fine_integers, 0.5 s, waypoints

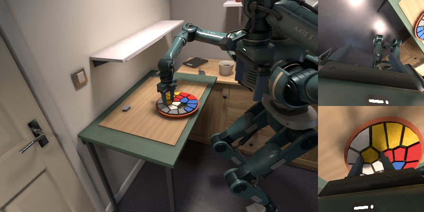R 484 -128 53, -1 0 -100, -74 -67 0, 52. L 284 306 347, 0 0 -100, 0 -100 0, 110. Base. Camera 539 776 626, 0 -83 -55, -99 6 -10
48393,-12759,5282,28707,-12756,-99,5159,28371,30602,34717,31412,-3,1,11000,0,0,0

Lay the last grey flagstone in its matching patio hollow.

51644,-13235,6964,28988,-10870,1853,6159,28372,30621,34733,31412,-3,2,11000,8,27,0
